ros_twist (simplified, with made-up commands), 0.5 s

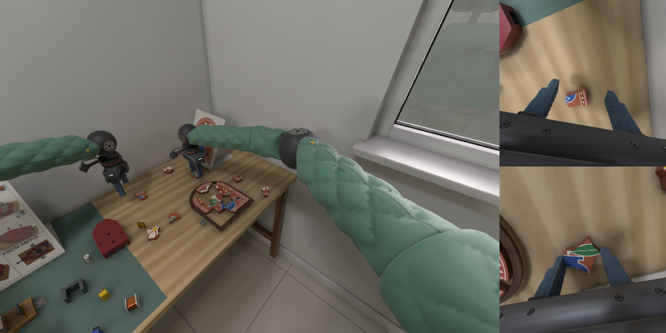R 964 111 782, 0 -1 -100, 81 59 0, 53. L 850 392 834, 0 0 -100, 99 14 0, 70. Base. Camera 152 -9 1422, 78 -14 -61, -17 -99 1

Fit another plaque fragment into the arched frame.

right_twist: {linear: {x: -0.021, y: -0.014, z: 0.100}, angular: {x: 0.01, y: 0.01, z: -0.13}}
right_gripper: {position: 0.043}
left_twist: {linear: {x: 0.096, y: -0.087, z: -0.001}, angular: {x: 0.00, y: 0.00, z: 0.00}}
left_gripper: {position: 0.070}
cmd_vel: {linear: {x: 0.000, y: 0.000}, angular: {z: -0.002}}
